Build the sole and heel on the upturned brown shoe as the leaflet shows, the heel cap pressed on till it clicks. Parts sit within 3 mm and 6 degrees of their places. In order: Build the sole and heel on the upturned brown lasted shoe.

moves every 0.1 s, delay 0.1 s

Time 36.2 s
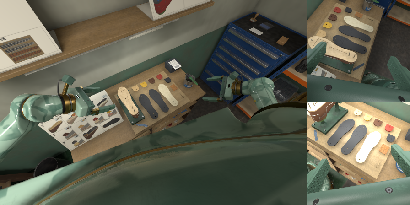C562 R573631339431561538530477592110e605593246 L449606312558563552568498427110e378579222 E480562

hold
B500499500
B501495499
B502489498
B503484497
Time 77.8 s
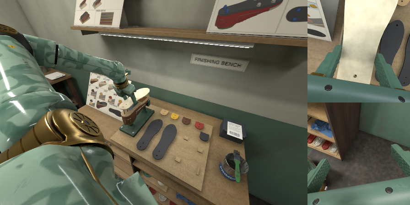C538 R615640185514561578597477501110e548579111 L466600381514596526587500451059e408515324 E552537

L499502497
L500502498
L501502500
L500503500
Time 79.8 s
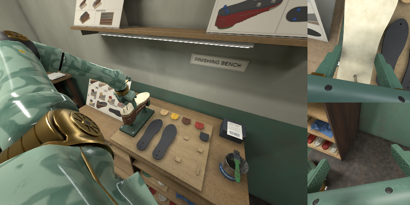C538 R615640185514561578597477501110e548579111 L466610380516595526588499452059e409519327 E552537

L499503499
hold
hold
L500500500500500500510
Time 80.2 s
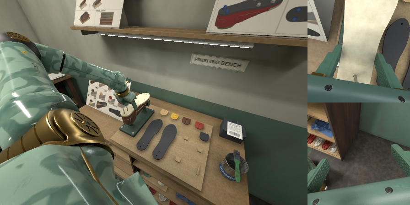C538 R615640185514561578597477501110e548579111 L466611380516595526588499452059e409519327 E552537

hold
hold
hold
L502492499
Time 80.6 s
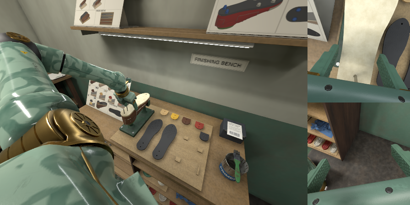C538 R615640185514561578597477501110e548579111 L466611380516595526588499452069e409519327 E552537

L506484496
L517480488
L530481480500500500506
L536493473
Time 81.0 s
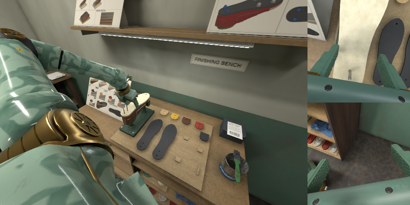C537 R615639185514561578597477501110e548579111 L470605378516595526588499452069e409517326 E552537

L537507468e509521516
L530522467499501500500
L522533469
L514542472
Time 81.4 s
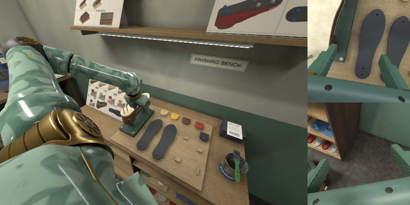C537 R615640185514561578597477501110e548579111 L484607365516595526588499452075e412524332 E552537

L508547475500500501500
L503546481
L502544485
L500535491
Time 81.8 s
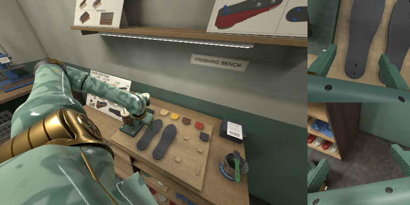C538 R615640185514561578597477501110e548579111 L488627354515595526587500451075e416540338 E552537

L499522496
L500510499
hold
L500500500
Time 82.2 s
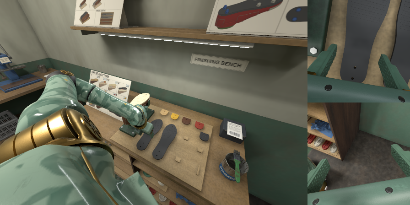C538 R615640185514561578597477501110e548579111 L489638352515595526587500451075e418548339 E552537

hold
L499501500499500500500
L499505500
L500512500
L500519500
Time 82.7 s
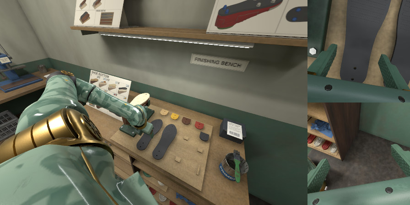C537 R615640185514561578597477501110e548579111 L489639352515596525587499451075e418549339 E552537

L499521499
L499517499
L500509500
L500504500
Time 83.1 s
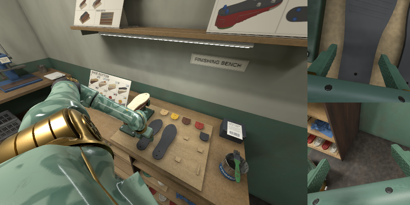C538 R615640185514561578597477501110e548579111 L489648351515596525587499451075e420555339 E552537

hold
hold
L500499500500500500466
hold
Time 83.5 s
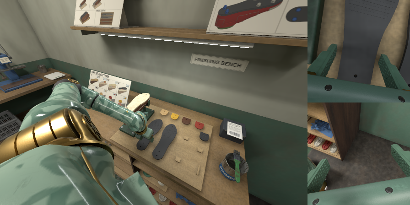C538 R615640185514561578597477501110e548579111 L489648352515596525587499451074e420556339 E552537

hold
hold
hold
hold
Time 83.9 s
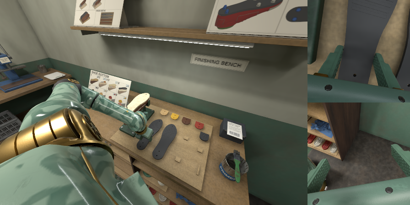C538 R615640185514561578597477501110e548579111 L489648352515596525587499451054e420556339 E552537

L500491500
L499481501
L499467504
L498456506
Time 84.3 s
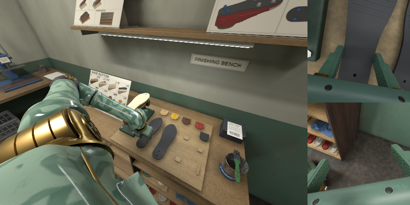C538 R615640185514561578597477501110e548579111 L488643352515596525587499451054e419552339 E552537

L496449508
L494448511
L492447514
L491449515500499500500
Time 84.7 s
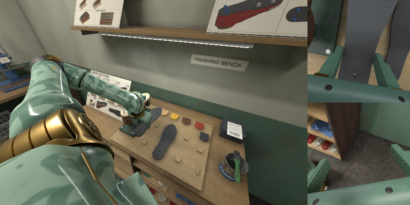C538 R615640185514561578597477501110e548579111 L486621356515596525587499451054e416535337 E552537

L488450519e489461480
L484452523e489466478
L477460528500499499500
L472470533
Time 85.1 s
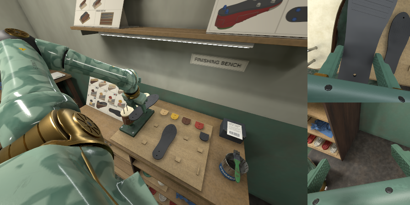C537 R615640185514561578597477501110e548579111 L479598367515596525588499452054e410515326 E552537

L469486535500499500500
L469501533
L478511523
L489514511
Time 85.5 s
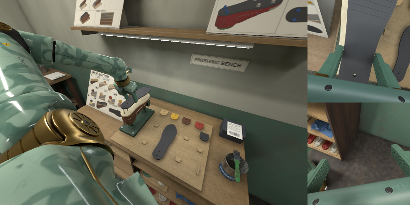C538 R615640185514561578597477501110e548579111 L467596379515596524588498453054e408513323 E552537

L497509503
L499503500
hold
hold
hold
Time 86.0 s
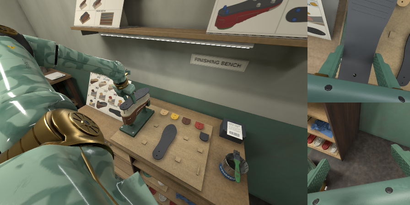C538 R615640185514561578597477501110e548579111 L466600381514596525588499453054e408515325 E552537

L501498500501500500500
hold
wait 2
L500500499
L500501497
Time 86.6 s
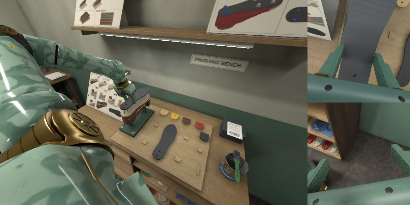C538 R615640185514561578597477501110e548579111 L466600381514596525588499453054e408515324 E552537

L500502497501500501500
L500502499
L500502499
L500503500
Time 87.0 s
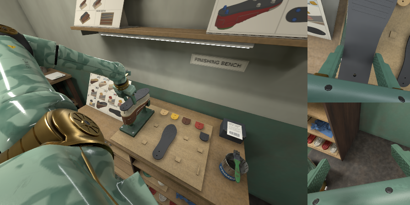C538 R615640185514561578597477501110e548579111 L466601380513596526588501453054e409515325 E552537

L500503500
L500504500
L500504500
L500504500
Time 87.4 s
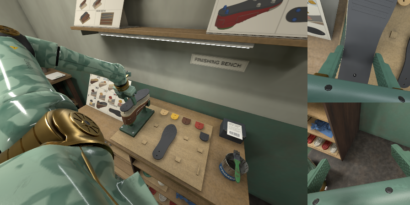C538 R615640185514561578597477501110e548579111 L466602380513596526588501453054e409516325 E552537

L500505500
L500505499
L500504499
L500504500
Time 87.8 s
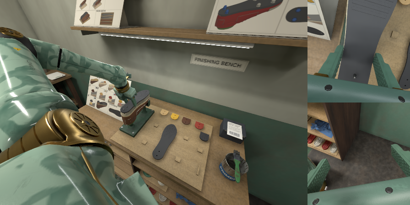C538 R615640185514561578597477501110e548579111 L466605380513596526588501453054e409517326 E552537

L500505500
L500505500
L500504500
L500504500
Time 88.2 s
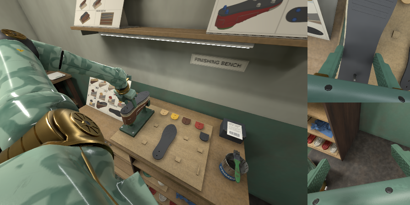C538 R615640185514561578597477501110e548579111 L466607380513596526588501453054e409518327 E552537

L500504500
L500505500
L500504500
hold
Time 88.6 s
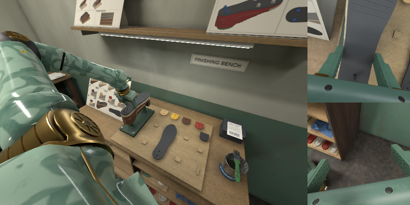C537 R615640185514561578597477501110e548579111 L466609380513596526588501453054e410519328 E552537

hold
hold
L500500500500500500515
hold
hold
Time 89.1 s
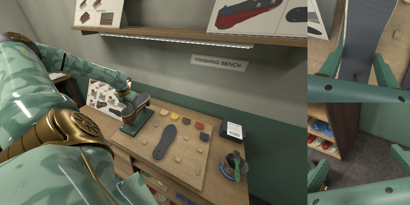C537 R615640185514561578597477501110e548579111 L466609380513596526589500453069e410519328 E552537

hold
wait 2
L502492500
L506485500
L520481501
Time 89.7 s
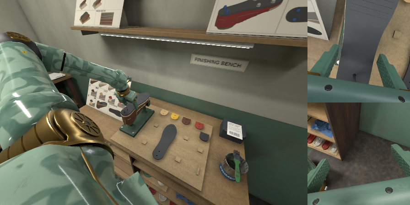C538 R615640185514561578597477501110e548579111 L467607380513596526589500453069e410518327 E552537

L534482503
L544489504
L550497505500501499507
L551504505501501499500
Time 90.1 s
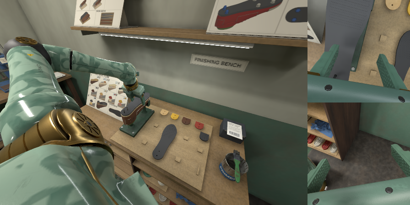C537 R615640185514561578597477501110e548579111 L482601381513596526588501453069e415530336 E552537

L551509505502500499500e530581523
L549514506502500499500
L550516505502501499500
L550518504502501499500
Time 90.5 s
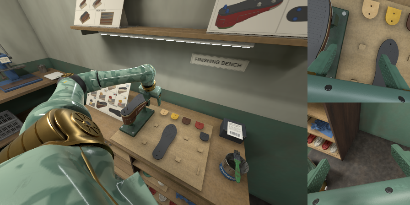C538 R615639185514561578597477501110e548579111 L504605383515595527588500452076e431561344 E552537

L550519504502501499500
L548520504502500499500
L548521504503500499500
L549521505503501498500
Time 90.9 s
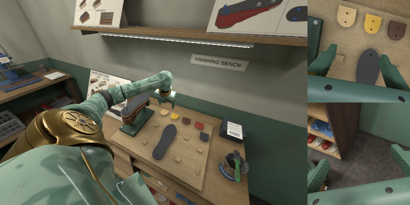C538 R615639185514561578597477501110e548579111 L523613385516595528588500452076e447573345 E552537

L548521505
L546522504502501499500
L545524504
L540528504502501499500
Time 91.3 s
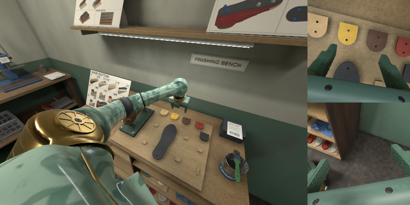C538 R615639185514561578597477501110e548579111 L547624387517594530587499451076e474581341 E552537

L532529504
L519525503
L508518502
L502510502
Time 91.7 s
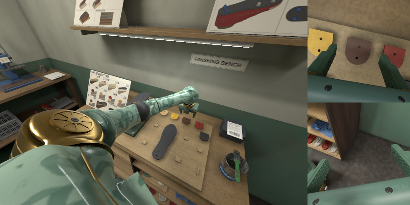C538 R615639185514561578597477501110e548579111 L558636388518594530587499451076e484582337 E552537

L500502501
hold
L499500500501500500500
hold
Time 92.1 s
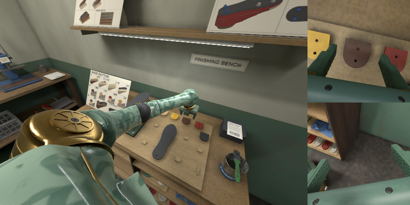C537 R615639185514561578597477501110e548579111 L559637388518593531587499451076e484583337 E552537

hold
L500505500
L500512500
L500518499501500499500
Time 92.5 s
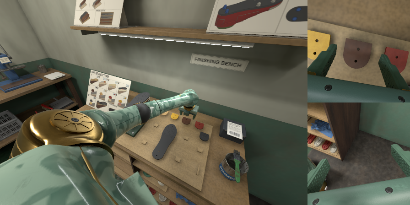C537 R615639185514561578597477501110e548579111 L559638388518593531587500451076e484583337 E552537

L499521499
L499517500
L500510500
L500504500
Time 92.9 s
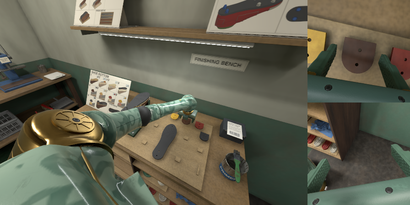C538 R615639185514561578597477501110e548579111 L559647388519593532587499451076e486585335 E552537

hold
hold
L500499499501500500469
hold
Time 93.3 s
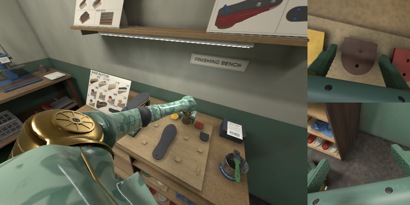C538 R615639185514561578597477501110e548579111 L559647388519593532587499451076e486586335 E552537

hold
hold
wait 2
L498492500
L494483499
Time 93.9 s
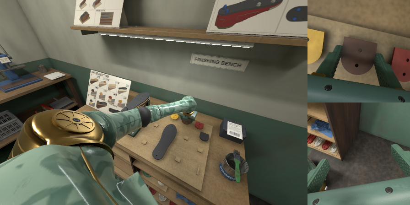C538 R615639185514561578597477501110e548579111 L558646388519592533587500451058e484586335 E552537

L485473497
L475467496
L466466494
L460467493
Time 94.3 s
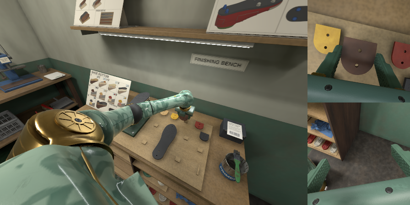C538 R615639185514561578597477501110e548579111 L551635386519592534587500451058e475585339 E552537

L457469492
L456470492498500501500
L455471492
L454473492
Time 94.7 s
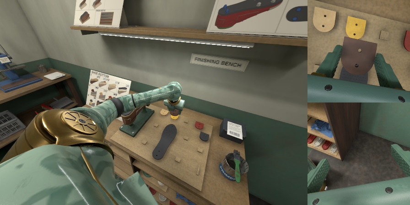C538 R615639185514561578597477501110e548579111 L529620383519592533587499451058e450577343 E552537

L454474492
L454472492
L454472491
L454473491
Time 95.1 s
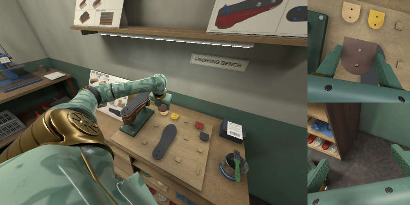C538 R615639185514561578597477501110e548579111 L510608379519593533587500451058e429561343 E552537

L454473491
L455473491499500501500
L455474491
L452476491
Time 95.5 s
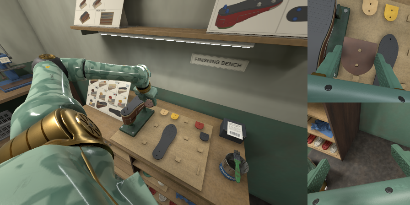C538 R615639185514561578597477501110e548579111 L490597375518593532587500451058e414525334 E552537

L450481492499500500500
L449488492
L452500492
L457510493
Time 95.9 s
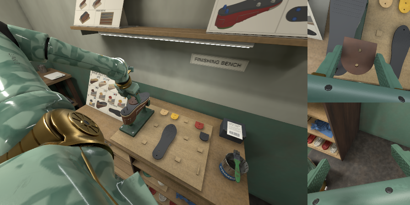C537 R615639185514561578597477501110e548579111 L468592372519593532587500451058e406508317 E552537

L472516496
L486515498
L495510499
hold
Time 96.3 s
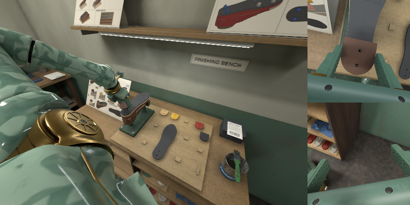C538 R615639185514561578597477501110e548579111 L461598370518593531587500451058e403508313 E552537

hold
hold
hold
L500501500
L500503499
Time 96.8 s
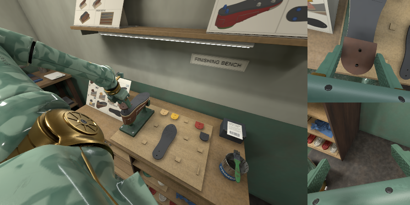C538 R615639185514561578597477501110e548579111 L461599370518593532587500451058e404508314 E552537

L500504498
L500503499
L500502500
L500502500
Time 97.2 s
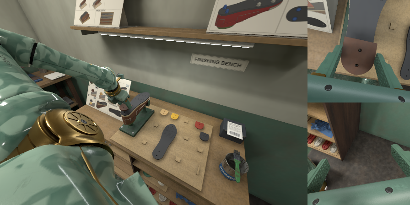C537 R615639185514561578597477501110e548579111 L461600370518593531587500451058e404509314 E552537

L500503500
L500504500
L500505500
L500505500
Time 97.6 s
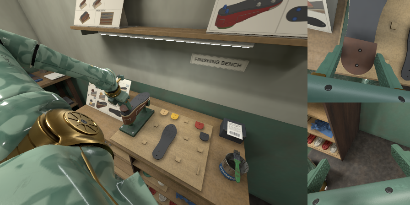C537 R615639185514561578597477501110e548579111 L461602370518593531587500451058e404510315 E552537

L500505500
L500504500
L500504500
L500505500
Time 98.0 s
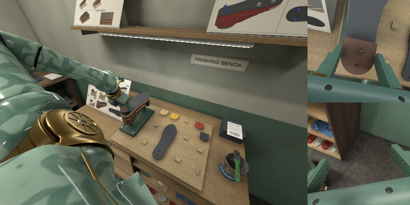C537 R615639185514561578597477501110e548579111 L461604370518593531587500451058e404511316 E552537

L500505500
L500505500
L500504500
L500504500
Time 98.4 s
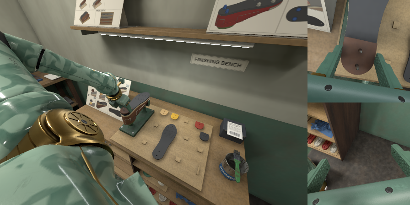C537 R615639185514561578597477501110e548579111 L461606370518593532587500451058e404512318 E552537

hold
hold
hold
L500500500500500500512
hold
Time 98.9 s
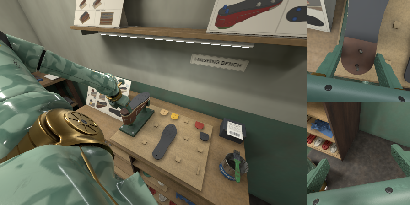C537 R615639185514561578597477501110e548579111 L461607370518593532587500451061e404512318 E552537

hold
hold
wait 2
L501493501
L505485503
